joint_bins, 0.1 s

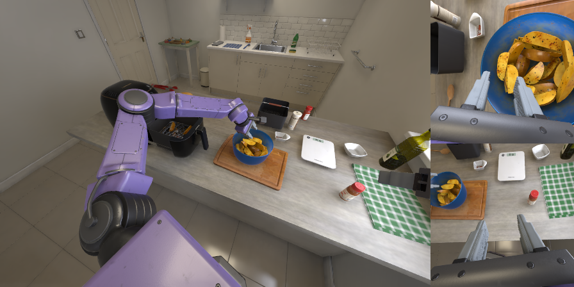R joints 106 63 108 125 58 99 13, 481 -167 370, 60 24 -76, 37 -93 0, 50. L joints 114 51 56 94 78 48 -57, 654 244 165, 55 -21 -81, -84 -9 -54, 42. Torso joints 828. Base. Head 38 46. Camera 114 50 645, 54 43 -72, 62 -78 0

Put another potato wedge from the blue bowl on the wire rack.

128 128 128 128 128 128 128 135 122 126 127 126 125 122 132 113 128 128 128 128 128 128
